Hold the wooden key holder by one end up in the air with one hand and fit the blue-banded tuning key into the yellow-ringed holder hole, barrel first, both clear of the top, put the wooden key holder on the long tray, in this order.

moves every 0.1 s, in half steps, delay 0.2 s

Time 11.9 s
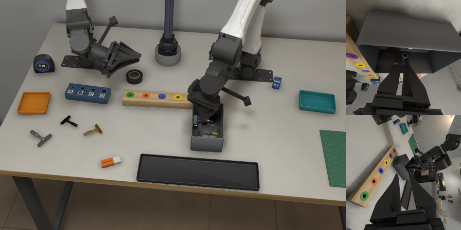C548 R476717508593532482527407475024 L524744468454588488494483402009

R524516489 L452442540507518519500
R520516491 L434464562510528526500
R520514491 L423478576514534531500
R519514493 L423480589516536534500
R519514493 L428482596518536534500
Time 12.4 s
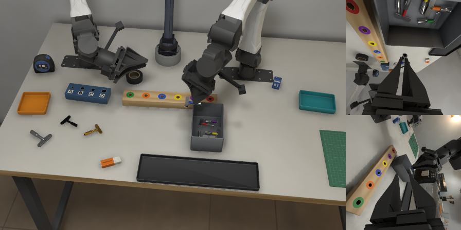C548 R481719505593532483527407475024 L515731476442582499483487402009

R518514492 L441482592518534529500
R516512492 L451482580516530525500
R513508494501500502500 L465484563512524521500
R509504496 L476486547507518514500
L487490528502510510500
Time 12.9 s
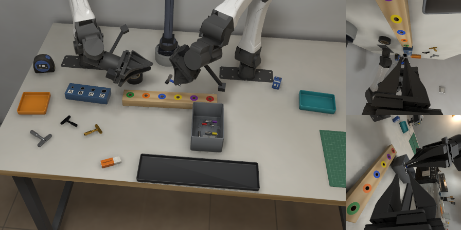C548 R485721504593532483527407474024 L501728495429565526461495408009

R506498493
hold
hold
R512504492501500497500
R519514489505502496500
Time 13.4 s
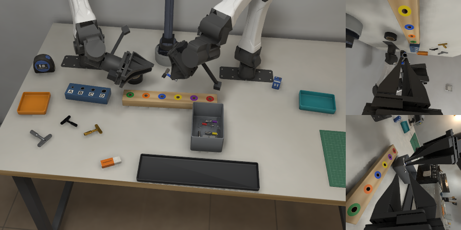C548 R485722504593533484528408474024 L499727499428562531457495410009

R526520485507502492500
R530522484507502492500
R535516479504502494500
R534508478500500496500
R533506480501500497500
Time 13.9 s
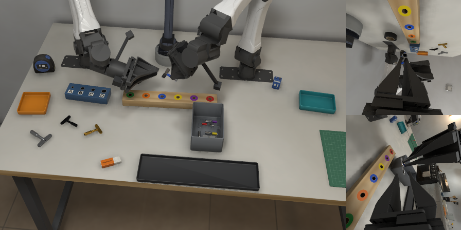C548 R490724500594529484523407471024 L499727499428562531457495410009

R529502482
R523500487
R516498488
R511498490
R508498494
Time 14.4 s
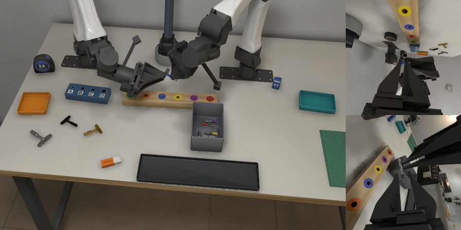C548 R496726497595528484522407470024 L499727499428562531457495410009

hold
R505496496497500499476
hold
hold
hold
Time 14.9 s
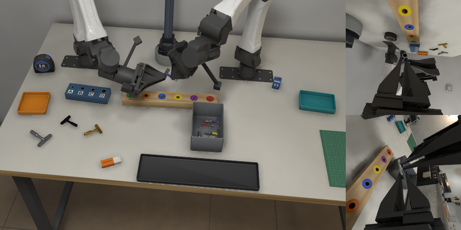C548 R496727497595528484522407470003 L499727499428562531457495410009

hold
hold
L496496506500504504515
hold
L496496506
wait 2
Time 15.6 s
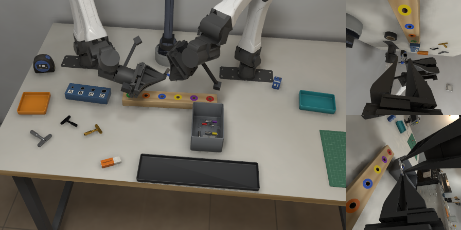C548 R496727497595528484522407470002 L499727499428561532457495410024

hold
R487492506499500498500 L504484500499500503500
R468486513500502500500 L509470496497500504500
R453472498502510504500 L514462493497500504500
R444458466503522505500 L517464490496498502540
R437450437509534509500 L526480494498492496540
R432444417515544513500 L530498499500486491537
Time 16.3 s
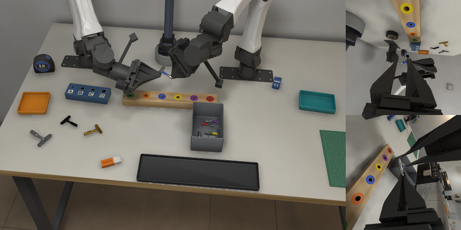C548 R490724497593530481522408467002 L501724498428562531457495410024

R420440414518552514500 L531512496499480489500
R410436421518554514500 L531524496497476488500
R399434435518556516500 L532536498496472486500
R393434451520556515500 L532542503498470486500
R388434473520558515500 L532546503498468486500
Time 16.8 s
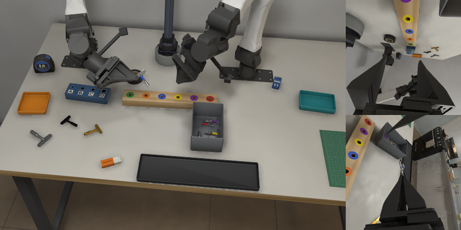C548 R472713480577545454516417447002 L507725498429567522469497405069

R384434493522558514500 L531546501499466487500
R383434515522556514500 L531544501497466488500
R386438531524556513500 L529544502498466490500
R402446546521550512500 L528538502497468493500
R420454551519544511500 L523534502497472495500
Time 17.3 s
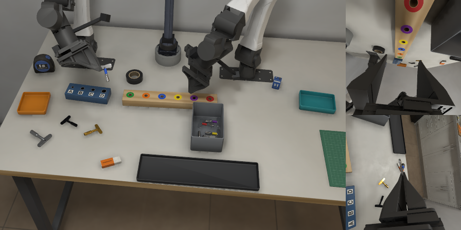C548 R446700476544563436498430429002 L515736498434575502495499400069

R443464544514532507500 L518524500496478497500
R461474534509524505500 L511518499497486499500
R479484521505514502500 L506510499498492501500
R490488511 L503506501
hold
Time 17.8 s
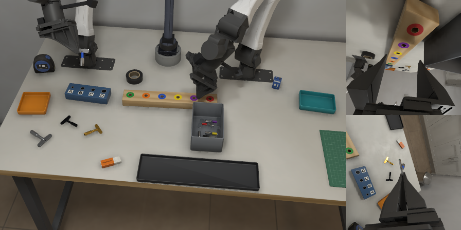C548 R431693486522574437481440423002 L519742498437577490513497401069

hold
L499520503502500499500
L498538505504500500500
L499554507
L499560507504500500500
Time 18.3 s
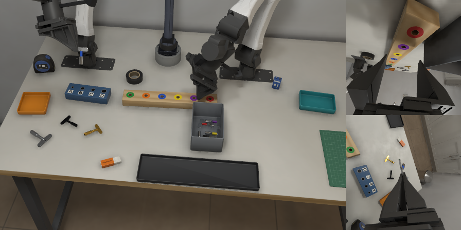C548 R431693486521575437480440422002 L519744498437577490513497401069

L498554505
L498546505
L500534504
L501526506
hold
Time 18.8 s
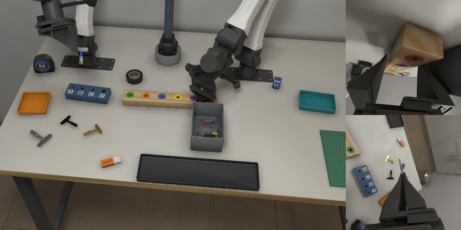C548 R431693486521575437480440422002 L519755499437577490513498401069

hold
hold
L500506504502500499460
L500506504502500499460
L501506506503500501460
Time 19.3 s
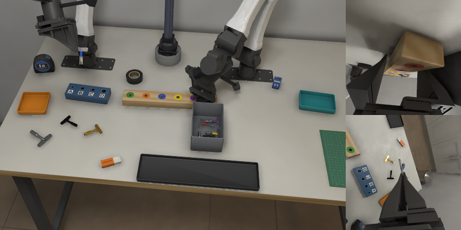C548 R431693486521575437480440422002 L519756499437577490513498401067

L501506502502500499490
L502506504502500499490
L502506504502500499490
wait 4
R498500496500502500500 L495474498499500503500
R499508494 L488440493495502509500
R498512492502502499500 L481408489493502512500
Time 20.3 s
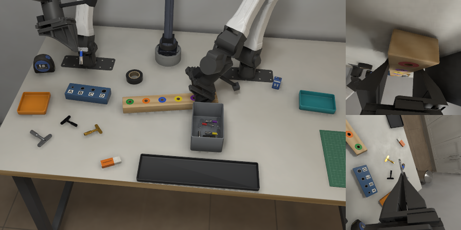C548 R431693486521575437481440422002 L519756499437577491513498401052

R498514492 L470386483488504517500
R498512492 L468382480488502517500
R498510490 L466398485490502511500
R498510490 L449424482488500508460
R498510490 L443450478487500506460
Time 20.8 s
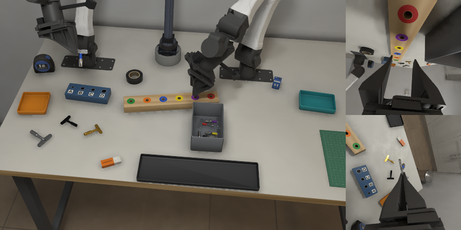C548 R431695485521575438480441422002 L515737497432572488512494401042

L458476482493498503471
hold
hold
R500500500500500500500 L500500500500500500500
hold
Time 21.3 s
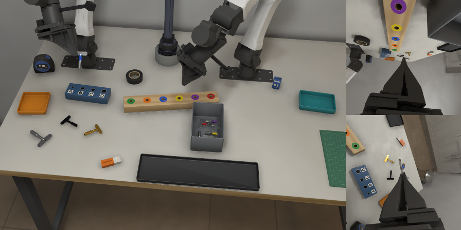C548 R431696485521575438480441422002 L508730494430569484512489401000

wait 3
L501502502500500500540
L510512507502500499540
L522524514505502496540
L529536520508502494540
L534542520507502492526
L535544519507500492500
L536544521509500491500
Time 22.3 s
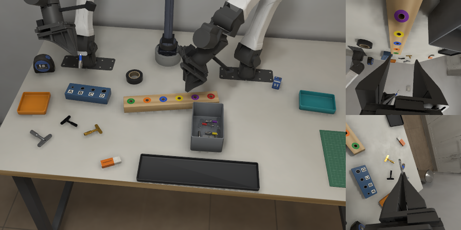C548 R431696485521575438480441422002 L510733496431571486512492401063

L533540518510500493500
L528536518508502494500
L522528514505502496500
L517522512505502496500
hold
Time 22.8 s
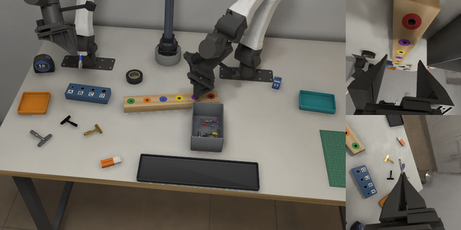C548 R431696485521575438480441422002 L517742499436576490512497401068

hold
L505506506
hold
L504508505
L504518503
L500532500
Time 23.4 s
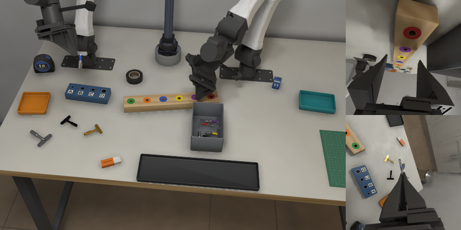C548 R431696485521575438480441422002 L519745500437577491511498401068

L500546500
L501550502
L502544504
L501536502
L501528502
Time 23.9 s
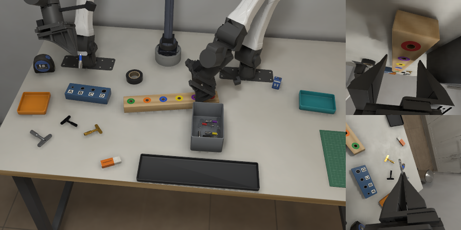C548 R431696485521575438480441422002 L519751500437577491511498401068

L502524504
hold
L501510502
hold
L501506502503500501460
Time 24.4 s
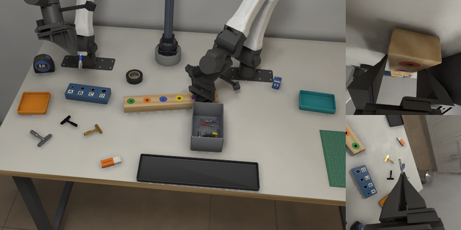C548 R431696485521575438480441422002 L519757500437577491511498401068

L501504502503500501460
L501504502502500499460
L501504502502500499490
L501504502502500499490
L501504502502500499490
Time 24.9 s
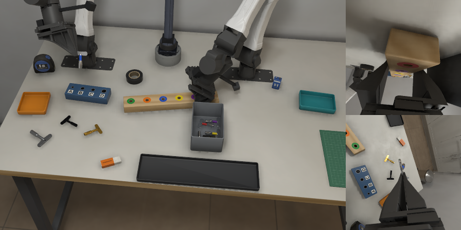C548 R431696485521575438480441422002 L519757500437577492511498401052

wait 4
R502500499498502501500 L495474498497502504500
R501500497497504499500 L486442493495502509500
R501502497 L481408489493502512500
R503502496497504499500 L468382480488504517500
R503502496497506499500 L453368471482504524500
R502502495496506497500 L442370465479502525500
R502502495496506497500 L422392457475502523500
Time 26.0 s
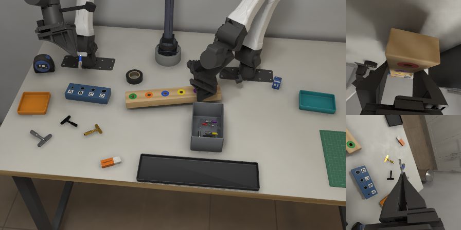C548 R431696484521575437478441422002 L520749502439579494511501401052

R502502495496506497500 L402412447471502523500
R502500495 L382430436468502522500
R502500495496506497500 L368436431466500522500
R502500495 L360434428465500525500
R502502495496506497500 L359430429462500527500
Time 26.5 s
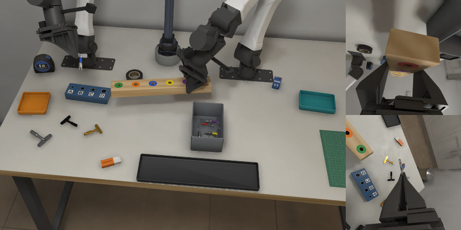C548 R431697484519574436473441424002 L508735494436575484511489401052

R502500495496506497500 L356426428462502527500
R502500495496506497500 L357424430462502527500
R502500495495506498500 L357422430460502528500
R502502495 L359422431460500528500
R501506493497504499500 L360420433463500529500
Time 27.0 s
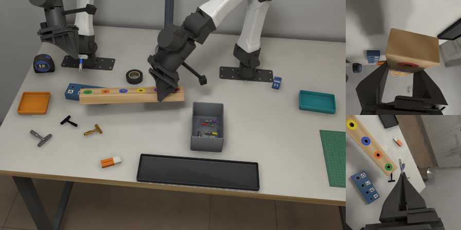C548 R431697483519573434469441426002 L485732482435570470512470405052

R500512487497504499500 L360418433463500529500
R499528474499504498500 L359414431461500529500
R497542466501502497500 L360410433462500531500
R496546462 L370408439463500530500
R497544466 L385408448468498531500
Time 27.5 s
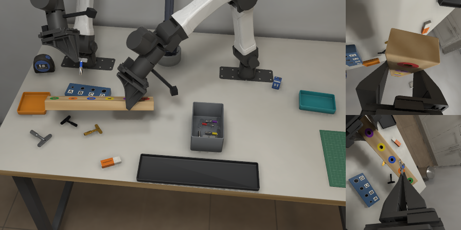C548 R432700481517572433466440427002 L462729470434561456513451414052

R501532473 L407410457472498529500
R501524479 L424414465476498529500
R501514488500502500500 L442416474
L456416481483500530500
R500506496 L462416485
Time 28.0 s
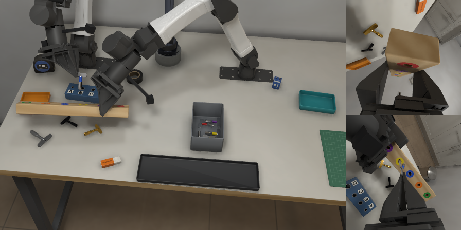C548 R431708474518572433465441427002 L445727462433553448514440421052

hold
R500506496
R499510494500498500500
R498516492499498498500
R499524489
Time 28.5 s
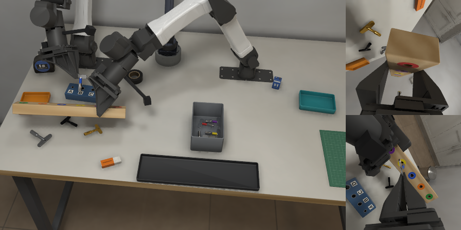C548 R431708474517572433465441427002 L443727461432552448514439422052

R497528488501498497500
R496528486
R496528486501498497500
R497526488
R496524491
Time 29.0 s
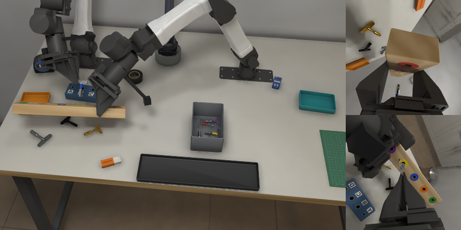C548 R430713472519573434465442426002 L443727461432552448514439422052

R498518492499498498500
R498514492
hold
hold
hold
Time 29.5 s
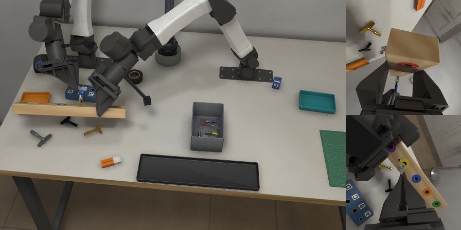C548 R430717470520573435465443426002 L443727461432552448514439422052

R500504496
R500504496496500497500
R499504494
hold
hold
hold
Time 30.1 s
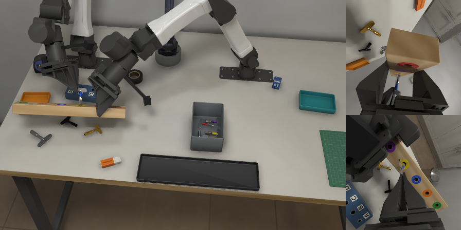C548 R430718470520573434465443426002 L443727461432552448514439422052

R500504496
R502508495499500498500
R501510493
R500510491500502500500
R500508491
R501510493
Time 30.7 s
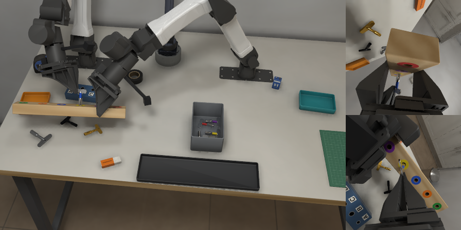C548 R430719469520572434465442426002 L443727461432552448514439422052

hold
R501506493
hold
R500504496
hold
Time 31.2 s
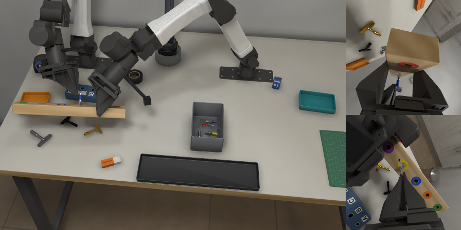C548 R430720468520572434465442426002 L443727461432552448514439422052

hold
R499508494
R500516491
R499520489
R499518489
R500514491
R499512494
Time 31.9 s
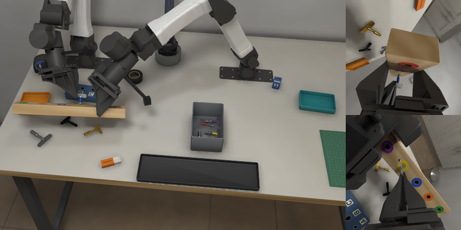C548 R430721467520572434465442427002 L443727461432552448514439422052

R500510496
hold
hold
R499506498502502499518
hold
hold
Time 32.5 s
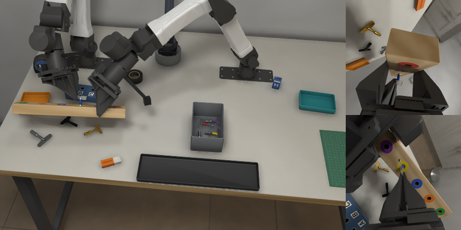C548 R430722466520572434465442427002 L443727461432552448514439422052

hold
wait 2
R500480509498500501500
R498456525496500500500 L466418485
R495436546 L477418484489500527500
R489428562494498501500 L490418483490500525500
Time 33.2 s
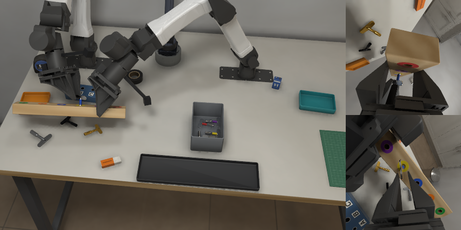C548 R430722467520572434464442427020 L443727461432552448514439422052

R483436572 L512420479493502523500
R483450572 L539420466498504523500
R487466561 L563414451499504522500
R491474546 L574408441499504522500
R498482528 L578406441499506522500
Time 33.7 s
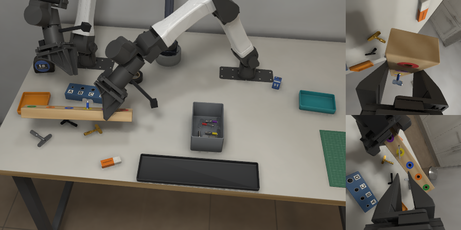C548 R427710482519571432465441428020 L451731459433558454510445417052

L577412444499508521500
L577422446500510520500
L577430446500510518500
L577428442499510516500
L576426440499510516500
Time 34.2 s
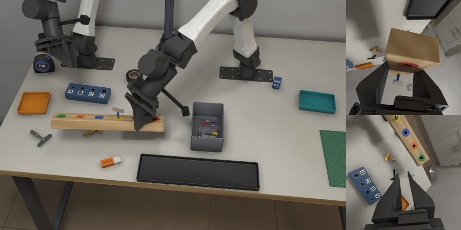C548 R426708486520571433465441427020 L475730449433566465505457410052

L578436439502510514500
L576444436502510514500
L575450434502512514500
L576460436503512512500
L578468441507510510500
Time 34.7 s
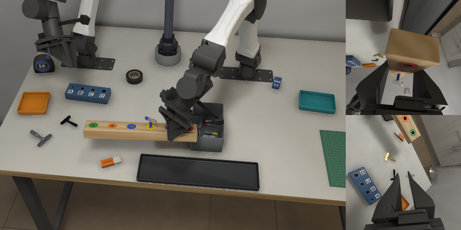C548 R426708486520571433465441427020 L500732441435573479500472404052

L581472447510510511500
L582472448510510511500
L581472451510508511500
L579472452510506513500
L573478457510506513500
